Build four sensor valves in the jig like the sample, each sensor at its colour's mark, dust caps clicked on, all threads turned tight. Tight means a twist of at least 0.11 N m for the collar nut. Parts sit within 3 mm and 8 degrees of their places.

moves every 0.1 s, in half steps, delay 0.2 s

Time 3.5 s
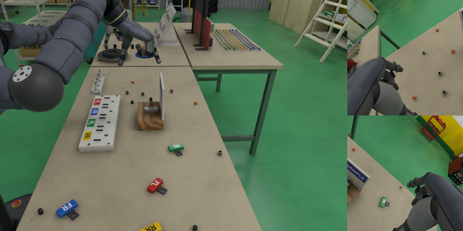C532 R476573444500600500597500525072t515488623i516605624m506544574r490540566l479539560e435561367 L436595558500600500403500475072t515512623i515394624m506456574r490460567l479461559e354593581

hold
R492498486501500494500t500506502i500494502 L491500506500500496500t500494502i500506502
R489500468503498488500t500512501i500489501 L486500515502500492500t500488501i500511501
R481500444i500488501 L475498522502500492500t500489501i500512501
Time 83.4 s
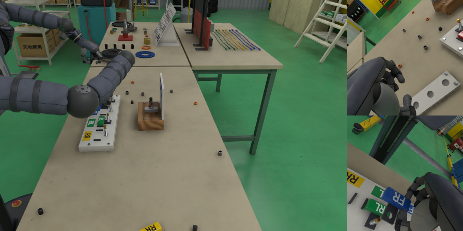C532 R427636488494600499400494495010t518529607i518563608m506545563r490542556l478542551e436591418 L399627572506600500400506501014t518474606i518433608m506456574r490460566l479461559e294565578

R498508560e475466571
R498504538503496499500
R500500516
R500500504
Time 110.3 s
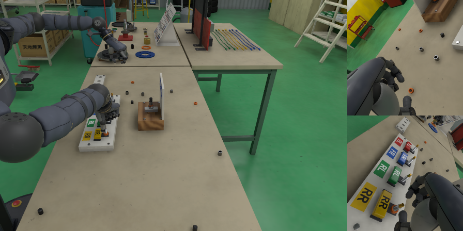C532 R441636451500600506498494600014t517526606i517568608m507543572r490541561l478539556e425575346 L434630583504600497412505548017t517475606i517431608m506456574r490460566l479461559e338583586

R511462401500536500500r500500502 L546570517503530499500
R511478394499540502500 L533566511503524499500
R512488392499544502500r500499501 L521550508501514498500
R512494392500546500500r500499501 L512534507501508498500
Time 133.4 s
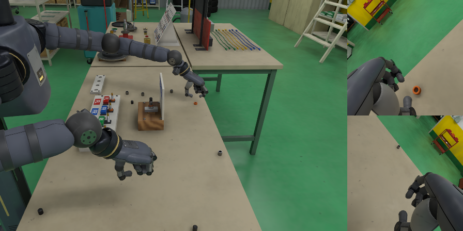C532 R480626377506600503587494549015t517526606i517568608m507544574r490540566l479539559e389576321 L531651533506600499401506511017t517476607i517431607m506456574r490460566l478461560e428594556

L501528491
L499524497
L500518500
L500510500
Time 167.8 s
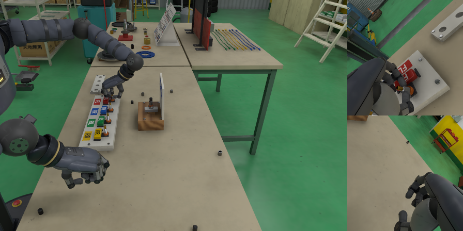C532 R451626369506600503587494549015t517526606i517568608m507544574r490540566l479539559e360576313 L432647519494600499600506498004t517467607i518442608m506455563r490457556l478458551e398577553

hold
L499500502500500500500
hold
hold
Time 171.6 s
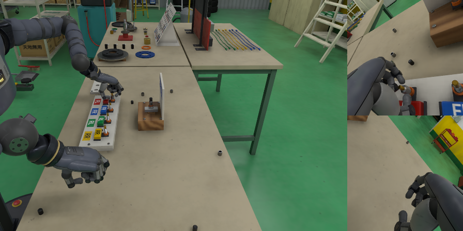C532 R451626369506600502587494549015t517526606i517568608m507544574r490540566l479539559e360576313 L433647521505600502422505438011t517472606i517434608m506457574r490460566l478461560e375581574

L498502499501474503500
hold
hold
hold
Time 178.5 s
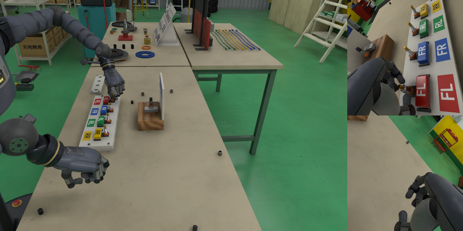C532 R451626369506600503587494549015t517526606i517568608m507544574r490540566l479539559e360577313 L433648520503600496441505581011t518472606i517434608m506457574r490459566l479461558e359570582

L498500499500456500500
L497502501500454500500
L500500500500454500500
L502498501500452500500
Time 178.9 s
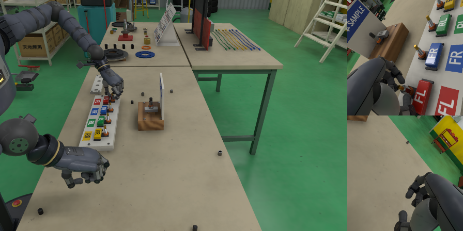C532 R451626369506600503587494549015t517526606i517568608m507544574r490540566l479539559e360576313 L433648520504600497419505559012t518472606i517434608m506457574r490459566l479461559e358565582

L501500503500444500500
Re502500501 L499500502500426500500e523530493
L500500500501410498500
L501498498501402498500e574526470
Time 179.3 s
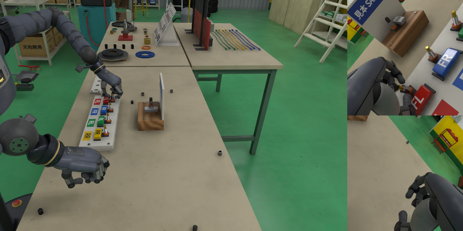C532 R451626369506600502587494549015t517526606i517568608m507544574r490540566l479539559e360576313 L433648520505600498404505526012t518472606i517434608m506457574r490459566l479461559e356572583

L498500499500398500500
L498500499502396501500e600524444
L498500499502400501500
L498500496502418501500
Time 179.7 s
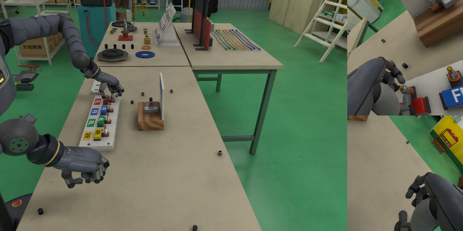C532 R451626369506600502587494549015t517526606i517568608m507544574r490540566l479539559e360576313 L433648520505600502414506450012t518472606i517434608m506457574r490459566l479461559e375580575

L497502498502442504500e548520459
L498502499502470504500
hold
hold
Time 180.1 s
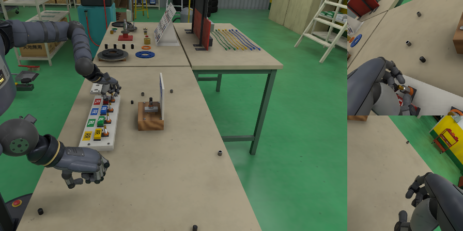C532 R451626369506600502587494549015t517526606i517568608m507544574r490540566l479539559e360576313 L432648520504600505449506414012t518472606i517434608m506457574r490459566l479461559e384584567

Lt500498500i500502500
Lt500495500i501505500
Li501505500
L499500502500504500500i501505500
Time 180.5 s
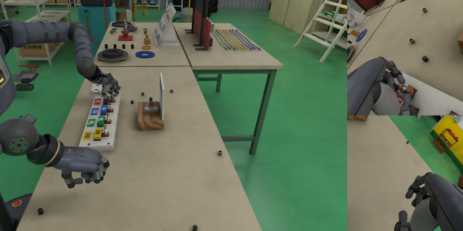C532 R451626369506600502587494549015t517526606i517568608m507544574r490540566l479539559e360576313 L432648520503600505452506412011t518472606i517435608m506457574r490459566l479461559e385584566

L499500502500522500500t500498500i501505500
L501500503500548500500i500505500
L501500503498574499500t500501499i500502498r500500499e441472546
L499500502498592499500t500497497i500504496m500500498r500500497l500500498
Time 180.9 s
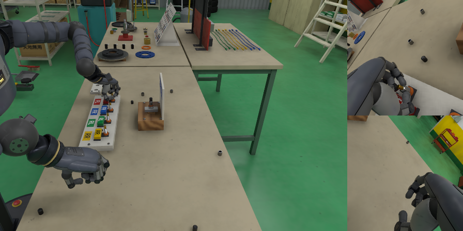C532 R451626369506600503587494549015t517526606i517568608m507544574r490540566l479539559e360576313 L432648520503600505447506416004t518467607i519440608m506457574r490459566l479461559e384584567

L500500500500602500500t501492496i502507495m500500497
L502500501500604500500m500500497r500500497l501500497e403472551
L503498499498602499500t501491496i502509496m500500497r500500497
Re500502500 L501500498497596501500m500500497r500500497l501499498e439466523
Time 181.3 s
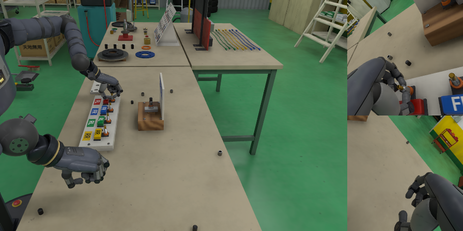C532 R451626369506600503587494549015t517526606i517568608m507544574r490540566l479539559e360576313 L433648520505600503407505463003t518467606i518442607m506457573r490459564l478461558e369578578

L501500498497578501500m500500497r500500497l501499498e468460511
L503500499498560499500m500500497r500500497l500500498
L501500498498550499500m500500497l500500498e505458496
L501500498497546501500m500500497r500499497l500500498
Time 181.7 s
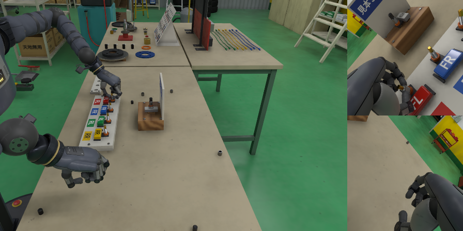C532 R451626369506600502587494549015t517526606i517568608m507544574r490540566l479539559e360577313 L433648520505600499406505534002t517467606i519442607m507457568r490459561l479460555e357569583

L502500501498544499500e519458488
L502500501500540500500m500499497l500499498e510488495
L503500499500538500500r499499498
L501500498500538500500e496544507
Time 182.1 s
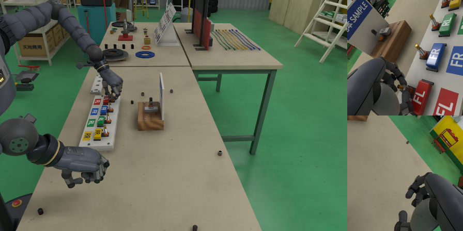C532 R451626369506600502587494549015t517526606i517568608m507544574r490540566l479539559e360577313 L433648520504600496421505560002t517466606i519442608m507457565r490459558l479460553e359562581

L501500498498538499500
L501500498498540499500e501550503
L501500498500558500500
L499500497500582500500
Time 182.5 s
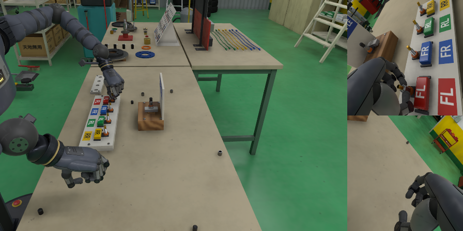C532 R451626369506600502587494549015t517526606i517568608m507544574r490540566l479539559e360577313 L433648520503600495440506580003t518467606i520442608m507456563r490458556l478459551e359568582

L499500497500598500500
L499500497500604500500
L499500497500604500500
L498500496500604500500e589506442
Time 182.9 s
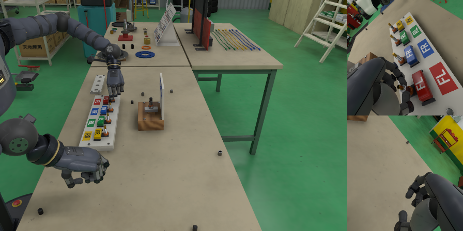C532 R451626369506600502587494549015t517526606i517568608m507544574r490540566l479539559e359577313 L433648519501600494490506599003t518467606i520442608m507456563r490458556l478459551e367577579

Re498494499 L498500496502606501500
L499500497502606501500
L498500499503604499500e571488433
L496502500503604499500
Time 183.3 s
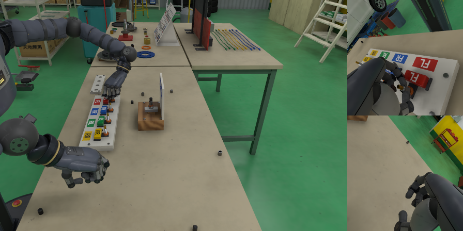C532 R451626369506600502587494549015t517526606i517568608m507544574r490540566l479539559e360577313 L433648519497600494562506578003t518467606i520442608m507456563r490458556l478459551e384579568

L497500501504592500500
L499500502504572500500e529490464
L499500502503544499500
L499500502503520499500
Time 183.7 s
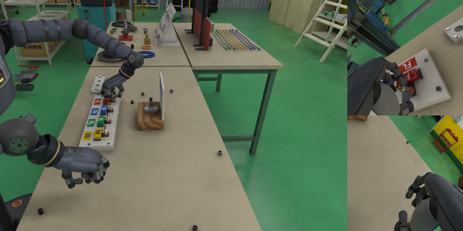C532 R451626369506600502587494549015t517526606i517568608m507544574r490540566l479539559e360576313 L432648519494600497598506518003t518467606i520442608m507456563r490458556l478459551e396578556

hold
hold
hold
hold
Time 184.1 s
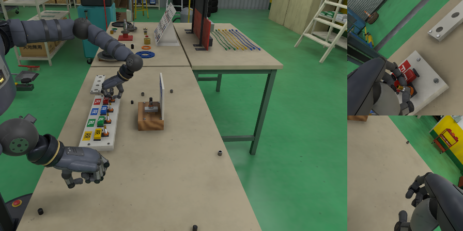C532 R451626369506600502587494549015t517526606i517568608m507544574r490540566l479539559e360577313 L432648519494600499600506497003t518467606i520442608m507456563r490458556l478459551e398577553

hold
L499500502
hold
hold
L499500502500498500500t502492496i501508497m500499500r500499500l500499500
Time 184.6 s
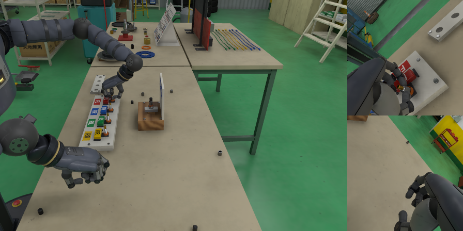C532 R451626369506600503587494549015t517526606i517568608m507544574r490540566l479539559e360577313 L432648519494600500600506497003t518467606i520442608m507456563r490458556l478459551e398577553

L499500502500494500500t501496498i500504498
L500500500500476500500t500501500i500499500m500501500r500501500l500501500
L500500500500454500500t500502500i500498500m500501500r500501500l500501500e487502518
L502500501500428500500t500503500i500497500
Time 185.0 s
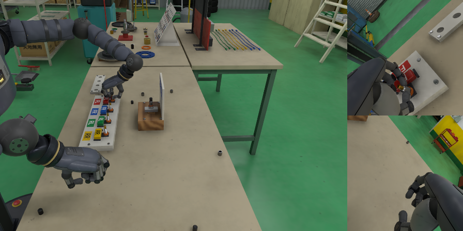C532 R451626369506600503587494549015t517526606i517568608m507544574r490540566l479539559e360577313 L432648519494600500600506501003t518467606i519442608m507455563r490457556l478458551e398577554

L502498501500408500500t500505501i500496500
L502500501498398499500t500505500i499495499m500500504r500501502l501501502e446504558
L501500503498396499500t500502500m500500506r500501506l501501505
L501498503500396500500i498497500m500501508r500501505l501501505
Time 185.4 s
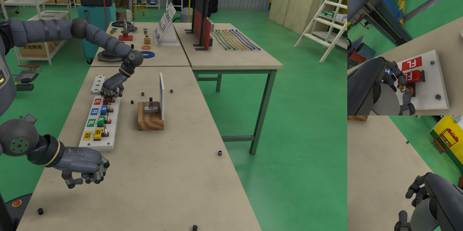C532 R451626369506600503587494549015t517526606i517568608m507544574r490540566l479539559e360577313 L432648519495600497584506555009t518471607i519438608m507456563r490459556l478459551e392579560

L502498501498396499500m500500506e415494563
L502500501498396499500m500500505r500500502l500500502
L501500503498398499500r500500502l500500502e413482550
L499498502499402497500r500500502
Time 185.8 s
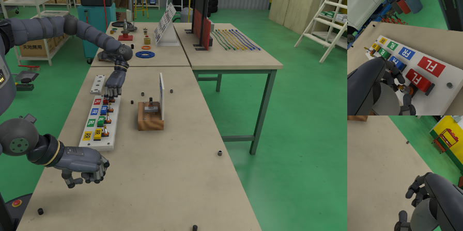C532 R451626369506600503587494549015t517526606i517568608m507544574r490540566l479539559e360576313 L433648519498600495522505597012t518472607i518434608m507457572r490460562l478460556e377578573

L499498502501406498500r500500502l500500502
L499498502498422499500r500500502e455468517
L500498500498442499500r500500502l501500501
L500498500501452498500e493456500
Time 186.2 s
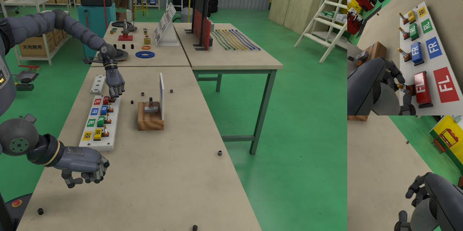C532 R451626369506600503587494549015t517526606i517568608m507544574r490540566l479539559e360577313 L433648520502600496454505589012t518472607i517434608m507456574r490460564l478461559e361574582

L498500499501456498500
L497500498500456500500e492488502
L496500500499454502500
L499498502500452500500
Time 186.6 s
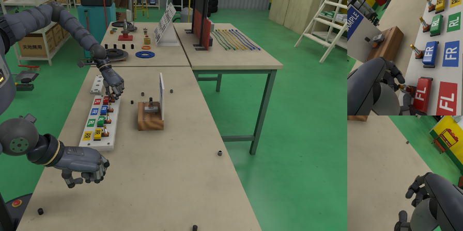C532 R451626369506600503587494549015t517526606i517568608m507544574r490540566l479539559e360576313 L433648520504600497426505567012t518472607i517434608m507456574r490460566l479460559e358565582

L502500501501452498500
L502500501500452500500
L501500503500438500500
L499500502501420498500
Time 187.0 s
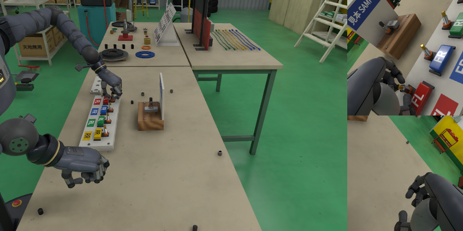C532 R451626369506600502587494549015t517526606i517568608m507544574r490540566l479539559e360576313 L433648520505600498408505538012t518472607i517434608m507456574r490460566l479460559e356570583

L500500500501406498500e557530479
L500498500500400500500
L501500498500396500500e597522452
L497502498502396501500
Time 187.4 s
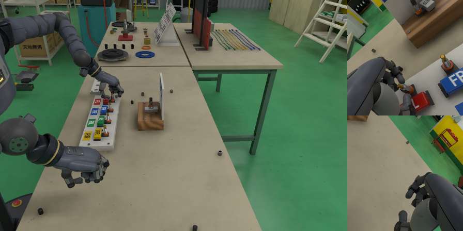C532 R450626369506600502587494549015t517526606i517568608m507544574r490540566l479539559e360576313 L433648521505600501402505479012t518472607i517434608m507456574r490460566l479460559e361577582

L497500498503406502500
L497500498503424502500e566524449
L498502499501450503500
L498500499501478503500
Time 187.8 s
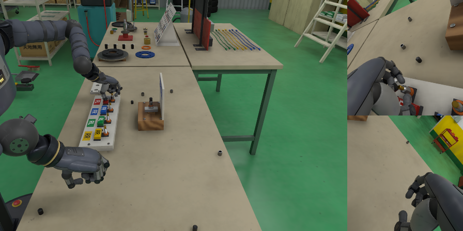C532 R451626369506600502587494549015t517526606i517568608m507544574r490540566l479539559e360577313 L432648520504600504439506421012t518472607i517434608m507456574r490460566l479460559e379583571

hold
hold
hold
Lt500495500i501505500
hold
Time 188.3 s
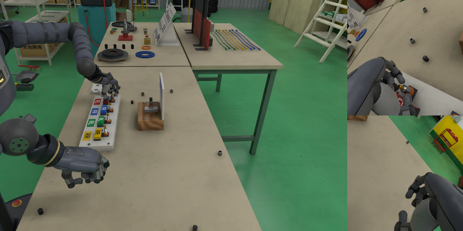C532 R451626369506600502587494549015t517526606i517568608m507544574r490540566l479539559e360577313 L432648520503600505452505412012t518472607i517434608m507456574r490460566l479460559e385585567

Li501505500
L500500500500504500500i500505500
L500502500500522500500i500505500
L502502501500546500500t500502500i500501500
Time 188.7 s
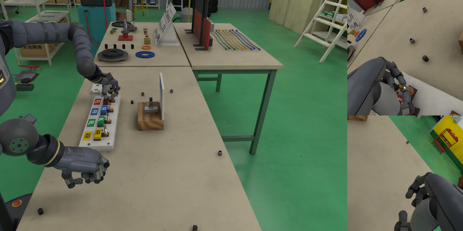C532 R451626369506600503587494549015t517526606i517568608m507544574r490540566l479539559e360577313 L432648520502600505452505412005t518467607i518439608m507456574r490460566l479460559e385585567

L501500503500574500500t500499498i501502498r500500499e444470545
L501500503500594500500t500494496i501505496m500500497r500500497l500500497
L500500500498602499500t500491495i501508495
L502500501498604499500t500492496m500500497r500500497e405472548
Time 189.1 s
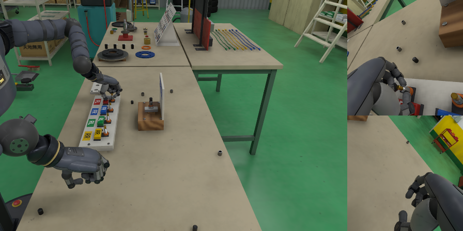C532 R451626369506600503587494549015t517526606i517568608m507544574r490540566l479539559e360577313 L432648520504600504421505439005t518468606i519441608m507456574r490460565l479460559e378582572

L502498501498600499500t501491496i502509496m500500497r500500497l501499498
L502500501498596499500m500500497l501499498
Re498500499 L502500501498580499500m500500497r500500497l501499498e468462511
L502500501498560499500m500500497r500499497l500500498
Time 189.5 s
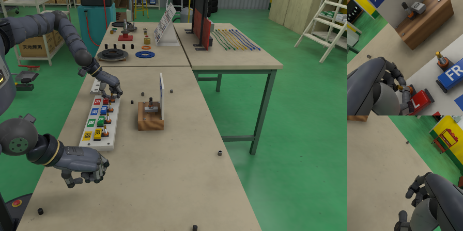C532 R451626369506600503587494549015t517526606i517568608m507544574r490540566l479539559e360577313 L433648520505600500400505508004t518467606i519441607m507456570r490460561l479460556e360575582

L501500498497550501500
L501500498497546501500m500500497r500499497l500500498e515456491
L502500501498544499500
L502500501501542498500e510488495
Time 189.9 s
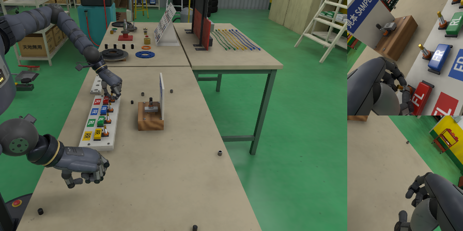C532 R451626369506600502587494549015t517526606i517568608m507544574r490540566l479539559e360577313 L433648520504600497416505554003t517467606i519441608m507456566r490459558l479459553e358565582

Re500492500 L503500499500540500500m500499498r500499499l500499499e497526505
L501500498499540502500
L500500500500542500500
L500500500500548500500i501509495r499499499
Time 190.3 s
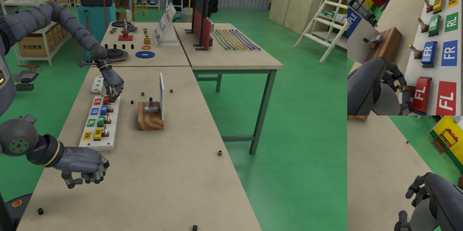C532 R451626369506600503587494549015t517526606i517568608m507544574r490540566l479539559e360577313 L433648520503600496433505574004t518467606i519441608m507456564r490458556l478459552e359565582

L501500498500564500500
L499500497498582499500
L499500497498594499500
L500500496500602500500e583518457
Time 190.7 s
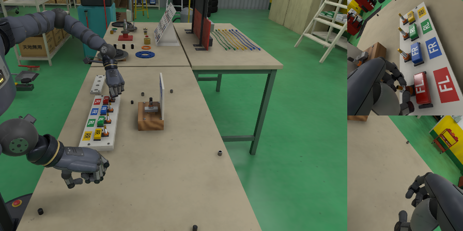C532 R451626369506600503587494549015t517526606i517568608m507544574r490540566l479539559e360576313 L433648520501600495476505597004t518467607i518441608m507455563r490458556l478458551e364575580

L500500496500604500500
L499500497502604501500e591504439
L498500496502604501500
L497500498502606501500e579498431
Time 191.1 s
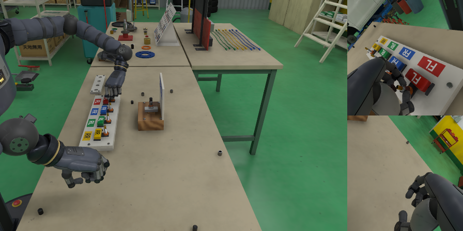C532 R451626369506600502587494549015t517526606i517568608m507544574r490540566l479539559e360576313 L433648519498600494540506591004t518467607i518441608m507455563r490458556l478458551e377578574

L497500498502606501500
L498500499503602499500e555492440
L497500501503588499500
L496500502504568500500
